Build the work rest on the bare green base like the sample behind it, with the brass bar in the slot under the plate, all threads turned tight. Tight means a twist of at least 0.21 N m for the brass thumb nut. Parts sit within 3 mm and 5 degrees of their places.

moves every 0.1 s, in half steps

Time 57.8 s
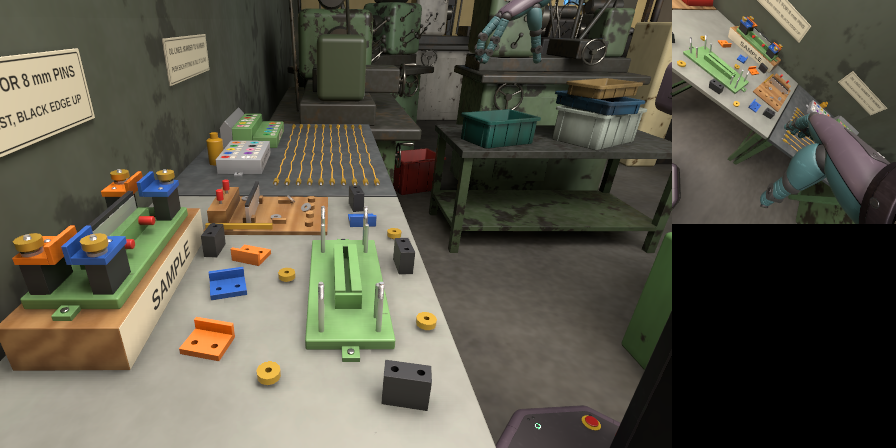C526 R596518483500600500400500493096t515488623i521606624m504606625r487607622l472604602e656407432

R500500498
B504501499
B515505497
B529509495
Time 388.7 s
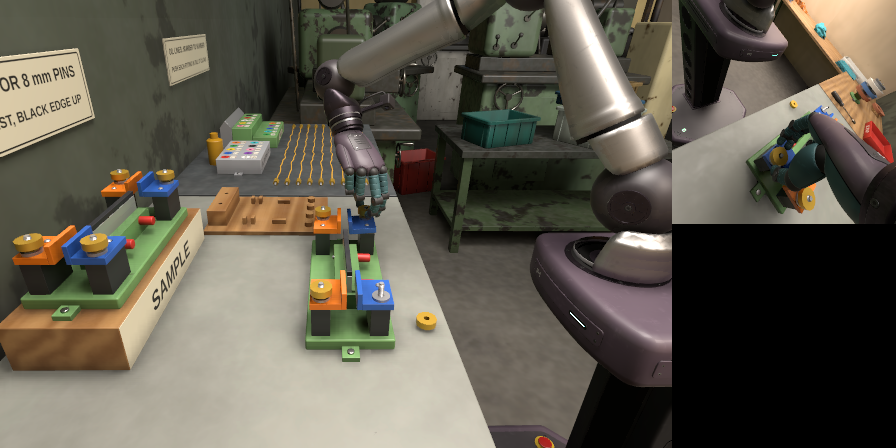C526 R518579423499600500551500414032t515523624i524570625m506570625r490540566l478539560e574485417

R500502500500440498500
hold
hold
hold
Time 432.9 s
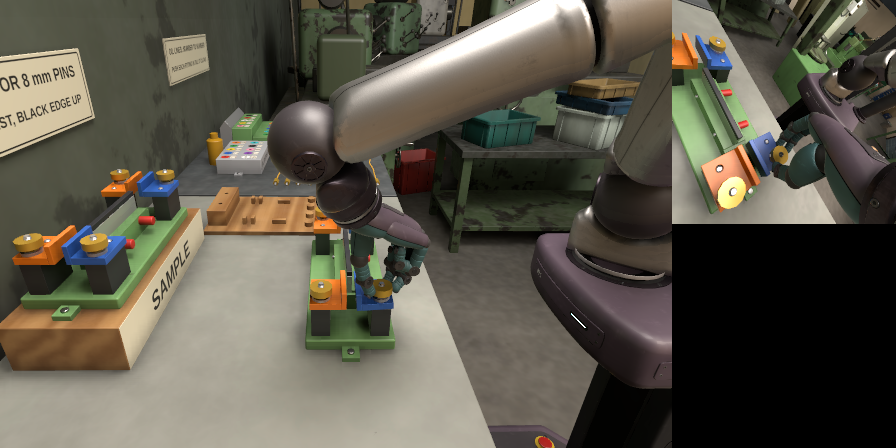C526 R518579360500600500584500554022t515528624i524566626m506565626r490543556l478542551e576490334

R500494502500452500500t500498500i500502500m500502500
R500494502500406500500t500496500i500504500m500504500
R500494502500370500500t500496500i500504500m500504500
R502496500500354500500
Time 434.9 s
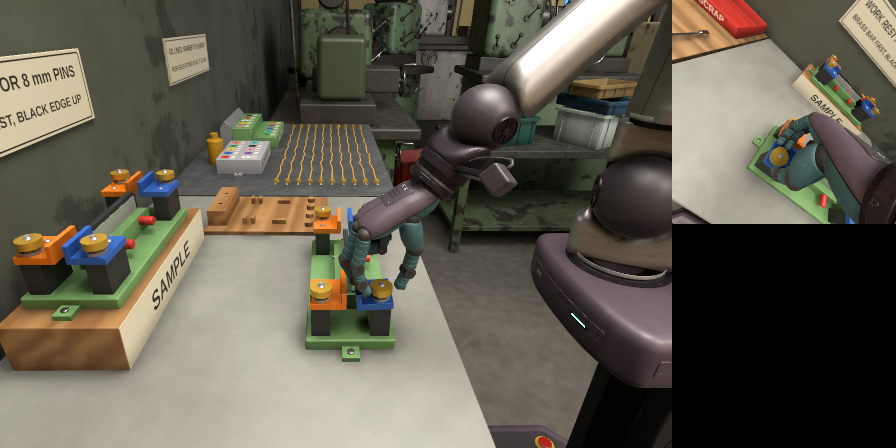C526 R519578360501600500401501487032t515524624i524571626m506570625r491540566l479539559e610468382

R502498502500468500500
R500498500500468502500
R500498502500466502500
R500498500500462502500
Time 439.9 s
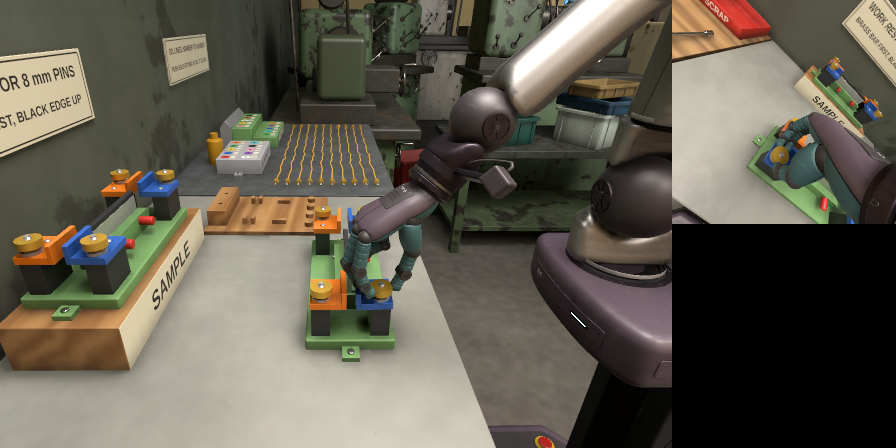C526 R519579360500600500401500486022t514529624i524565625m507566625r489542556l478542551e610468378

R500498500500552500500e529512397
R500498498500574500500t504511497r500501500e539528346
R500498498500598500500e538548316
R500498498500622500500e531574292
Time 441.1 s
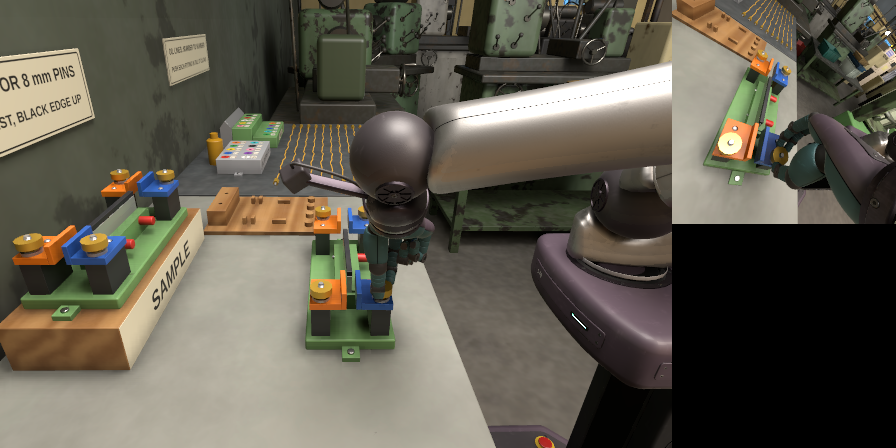C526 R518579360499600501537500593022t515528624i524565625m506566626r490543556l478542551e597506310

R498500500496652497500
R498500500498616498500
R498500500498570498500
R500500500
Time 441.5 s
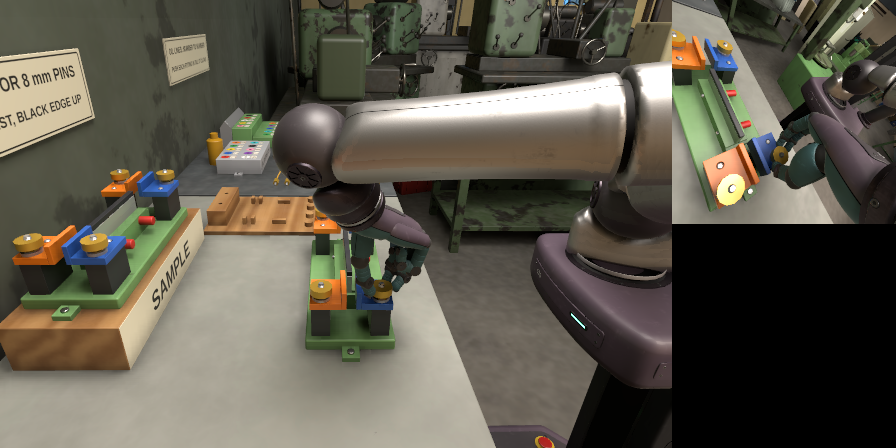C526 R518579360499600502583500556022t515529624i524566625m506566626r490543556l478542551e579513311

hold
hold
hold
R500500502e497490508
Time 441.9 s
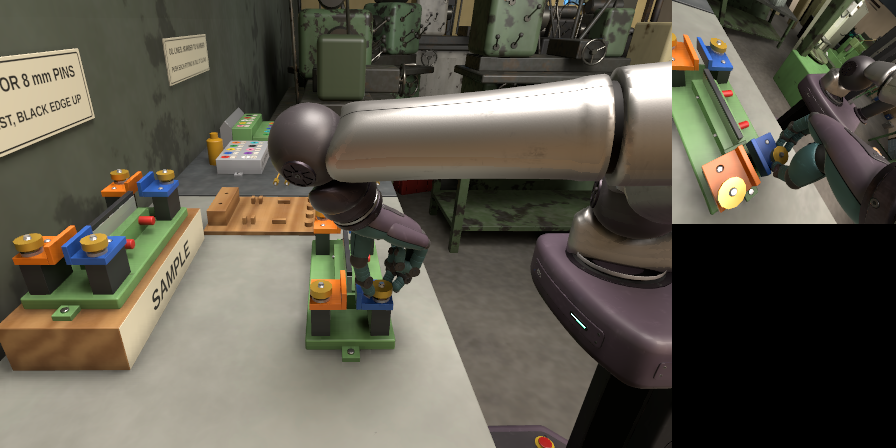C526 R518579360500600501584499554022t516529624i524566625m506566626r490543556l478542551e578514311

Re496464526
Re497438544
R500500502498500500500e497424558
Re493422568
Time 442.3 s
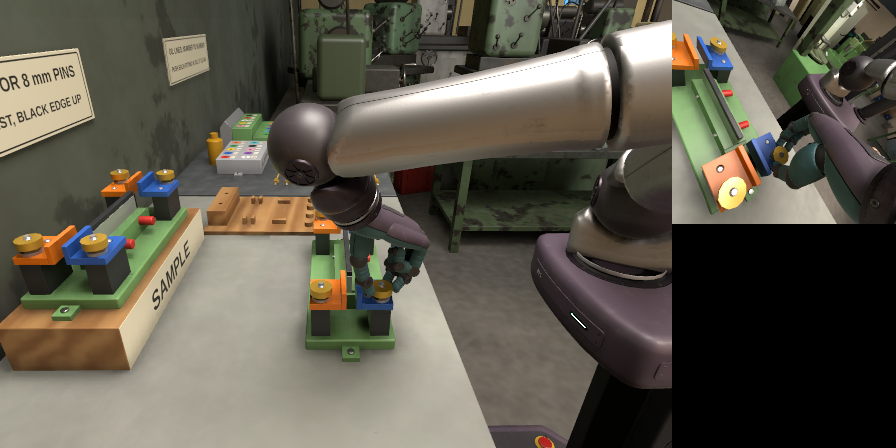C526 R518579360500600501584499554022t516529624i524566625m506566626r490543556l478542551e578506317

Re492426574
Re490432575
Re488438577
Re486444577
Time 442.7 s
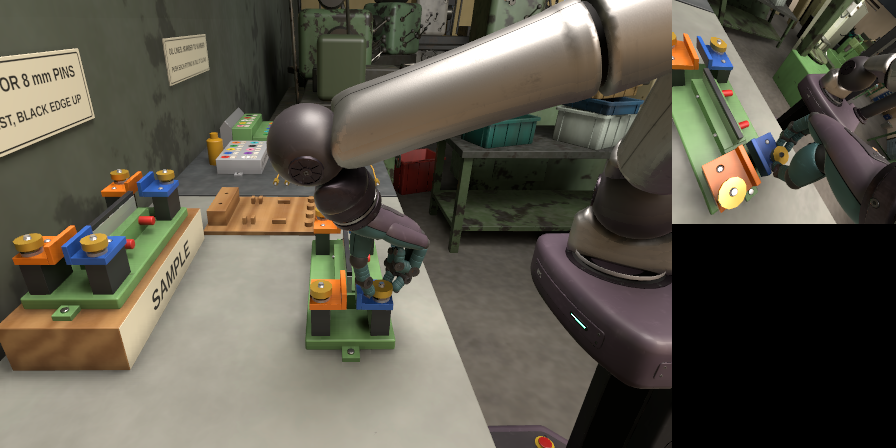C526 R518579360500600501584499554022t516529624i524566625m506566626r490543556l478542551e576495328

Rm499493497e486450577
Re484456576
Re482462574
Re482468572
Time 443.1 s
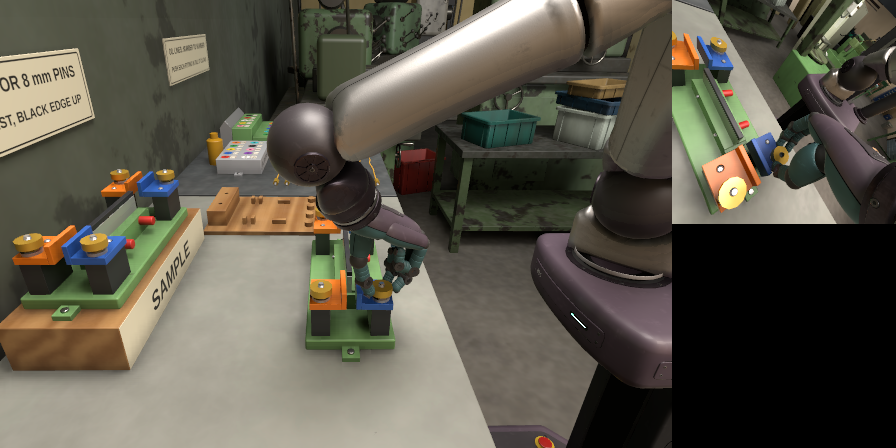C526 R518579360500600501584499554022t516529624i524566625m505566625r490543556l478542551e574487340

Re482474572
Rt501506498i500497499m500496498e484480562
R500496502t500501500i500499500m500499500
R500494500498482500500t500498500i500502500m500502500
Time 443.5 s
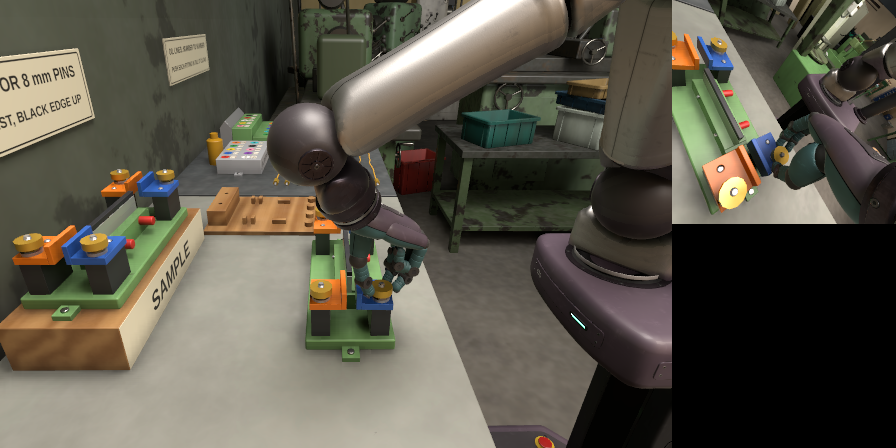C526 R518579360500600501584499554023t515528624i524566625m505567625r490543556l478542551e572484350

R502492500498438500500t500497500i500504500m500503500
R502494500498394500500
R504494499500366500500i500502500
R502496500500354500500t500498500m500501500r500498504l500500502
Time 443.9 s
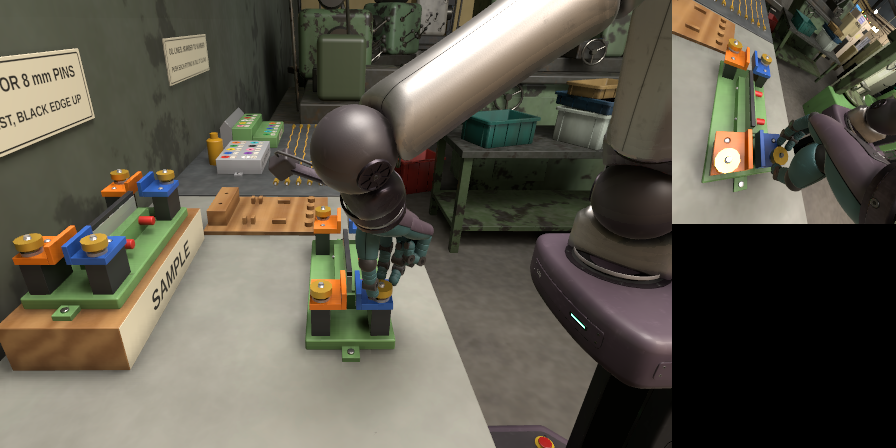C526 R518578360500600500543500590029t515526624i524570625m505569625r490543556l478542551e579479353

R502496500500348500500m501501500r500499504l500499503
R502498498500346500500t500498501i500501500r500497504l501498506
R504498499500346500500r500499505
R504498499502346500500r500499505l500500503
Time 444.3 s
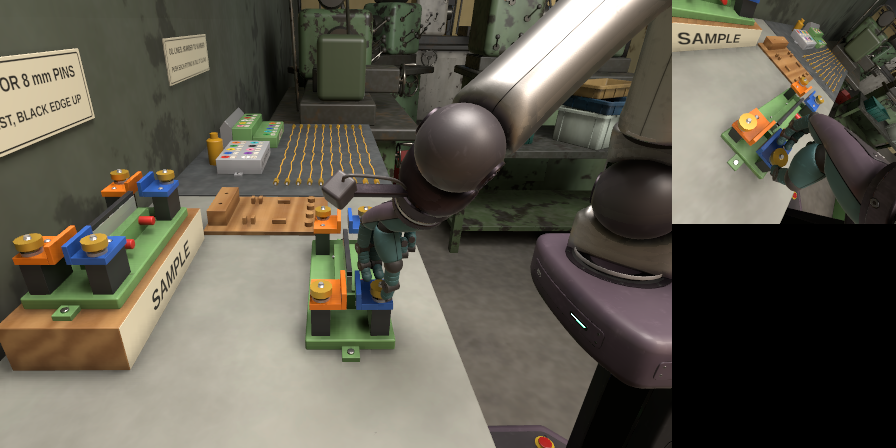C526 R518578360500600499460501592032t515524624i524570625m506570625r490540562l479540557e593472363

R506498499502346500500l500500502
R506500499500356502500l500500502
R506500499500380502500r500500502
R504500501500406502500r500500501
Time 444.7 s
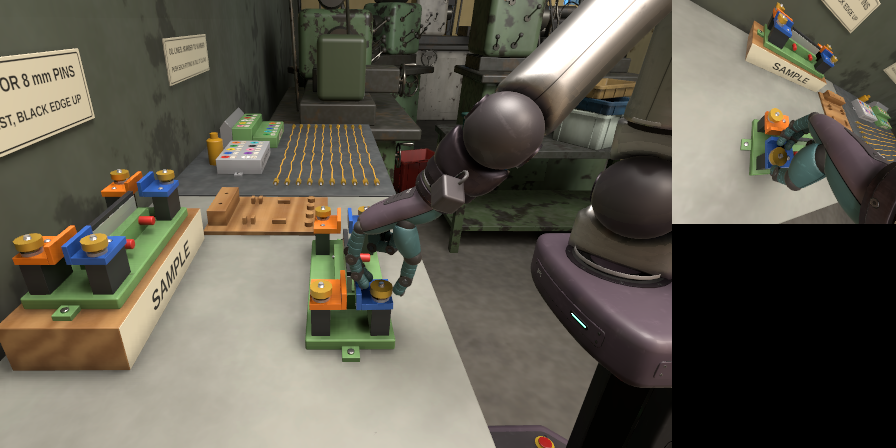C526 R518578360501600500408501539031t515523625i523569625m506570625r490540566l478540559e606469377

R502500500500424502500l501499501
R502500500500432500500i500502501
R502498502500440500500
R499498504500450502500i500502501
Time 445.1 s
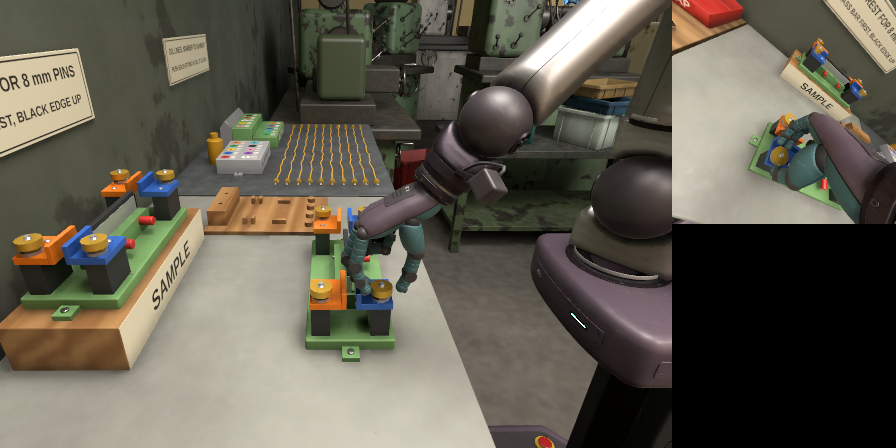C526 R519578360501600500400501502032t515523625i524570626m506570625r490540566l479539560e610468381

R499498504500458502500
R500498502500464502500
R500498502500466502500
R500498502500466500500i500500499
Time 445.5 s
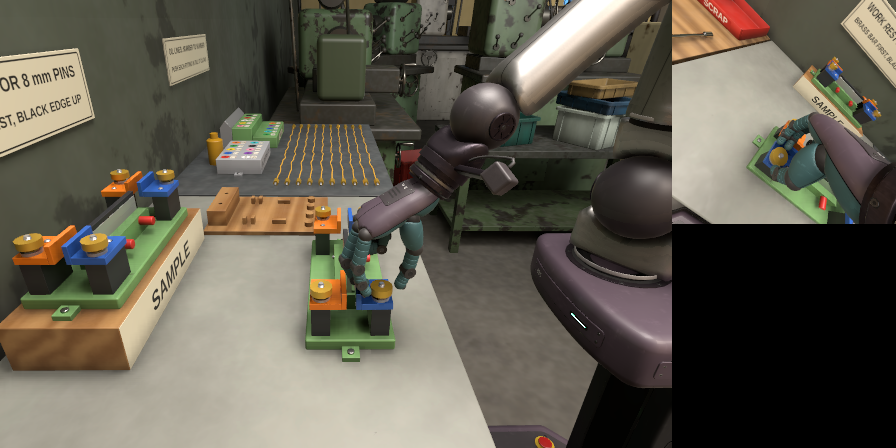C526 R519578360501600500402501482032t515523625i524571626m506570625r490540566l479539560e611468381

R502500502500466500500i500499500
R502500502500464500500i500499500
R500498500500464502500i500499500m500501501
R500498500500454502500m500502501
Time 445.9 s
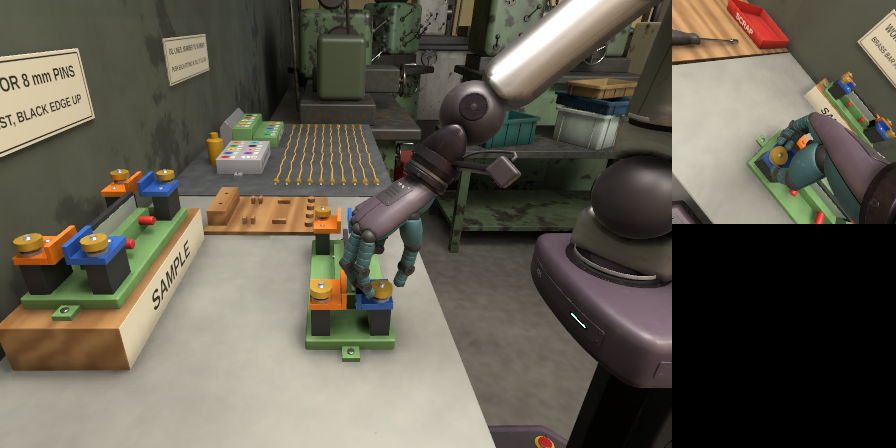C526 R519578360501600501407501463031t515523625i524570626m506569625r490540566l479539560e609468381

R500498500500442502500
R498498500498432502500
R498498500498424502500m501503501
R498498502498406502500
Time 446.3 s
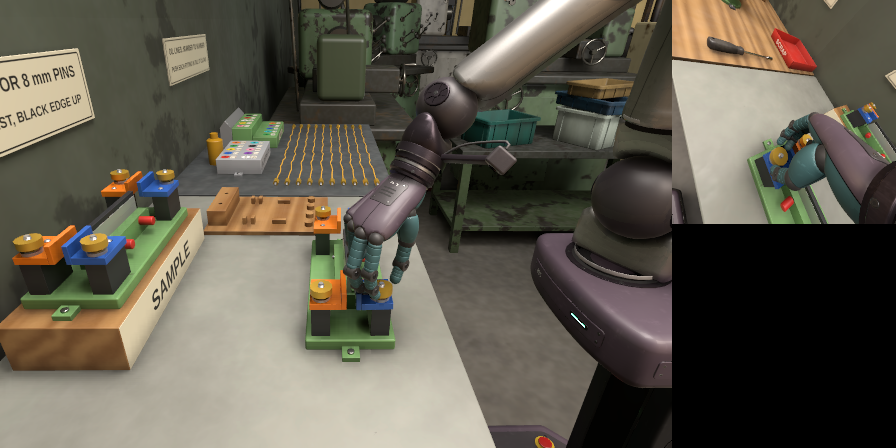C526 R519578360501600500423501436031t515523625i524570626m506570625r490540566l479539560e604469378

R498498502500382500500
R500500502500364500500
R499500504500352500500m500499500
R501502504498348500500
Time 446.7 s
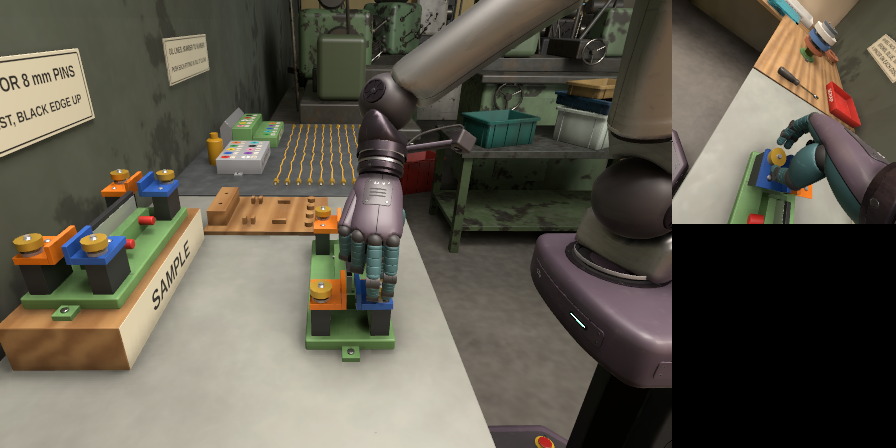C526 R518578360499600501493501400032t515523625i524570626m507572626r490540566l479539560e587472373

R501502504498346498500
R503504505498346498500m499499499
R501506504500348498500e416544470
R502506502500382498500
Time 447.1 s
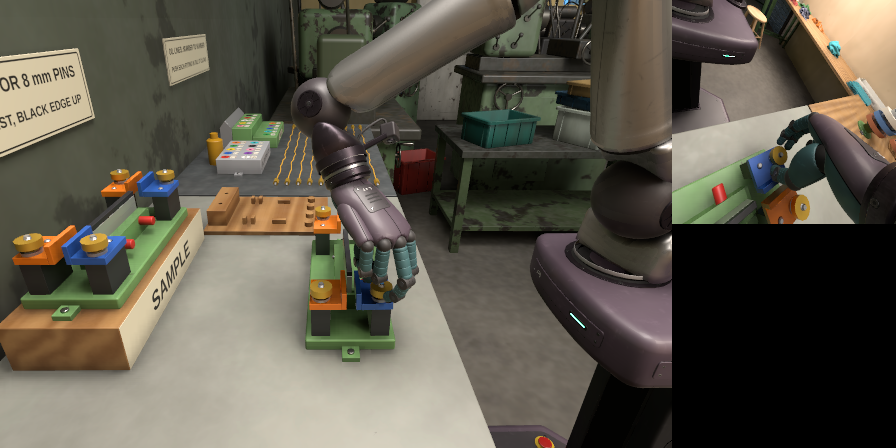C526 R518579360499600500570501428032t515523625i524570626m506570625r490540566l479539560e571478370

R502502500500428498500
R502500502
Rt499499500
R500500502500496500500t498499500
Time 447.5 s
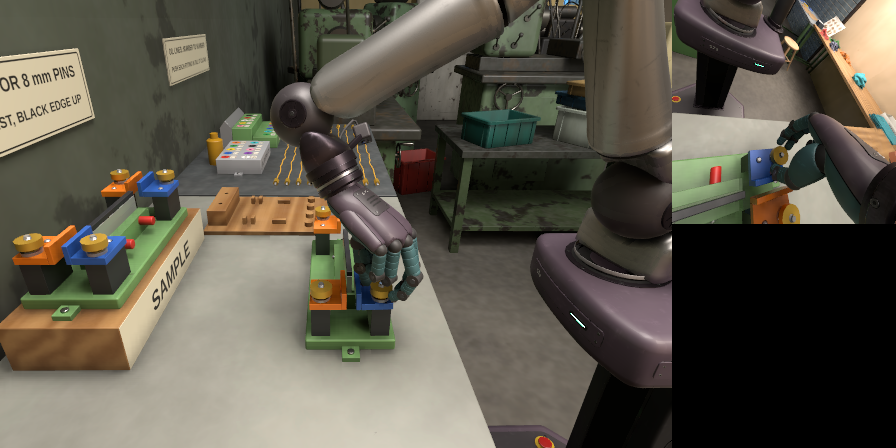C526 R518579360500600500584500445030t516525624i524570626m506570625r490540566l479539560e567481368

Rt498498500
hold
Rt498504500i500494500m500496500
Rt499504500
Rt499504500i500494500m500496500
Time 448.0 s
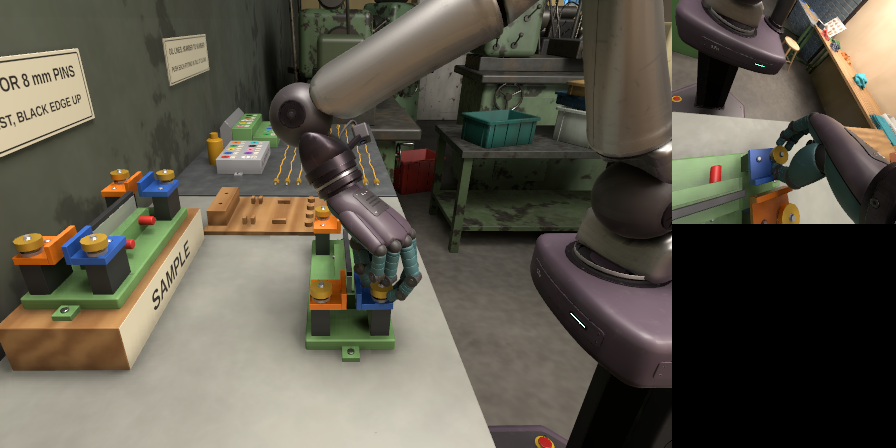C526 R518579360500600500584500445025t515527624i524567626m506567625r490540566l479539560e567481368

Rt500499500i500499499m500496500
Rm500496500
Rt500501500i500497499m501500500
Rt500507498i499494499m500499499r500500499l500500499
Rt501512497i499492499m500497498r500500497l500500497
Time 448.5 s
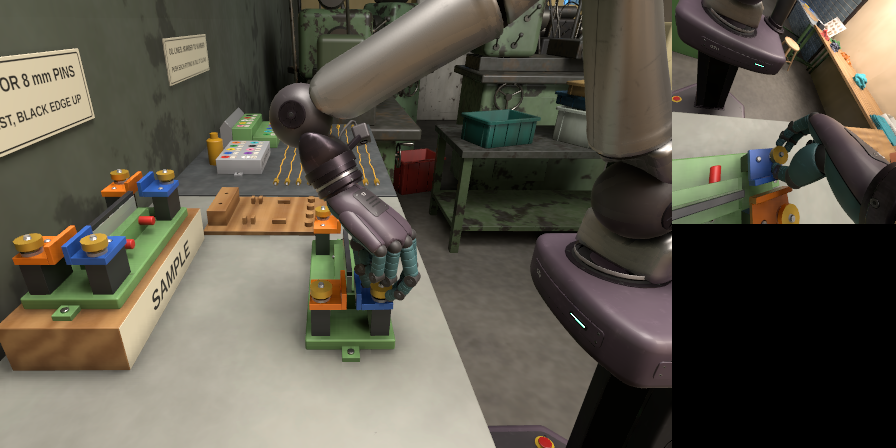C526 R518579360500600500584500445023t515528624i524566625m506566625r490540565l479539559e567481368

R502498502500514500500t501514496i499492498m500495498l501500497
R504498503500554500500t501513497m500495498r500500497
R504498503500598500500i499492498r500500497l501501497
R504498503500630500500t502509498i499494499m500496499
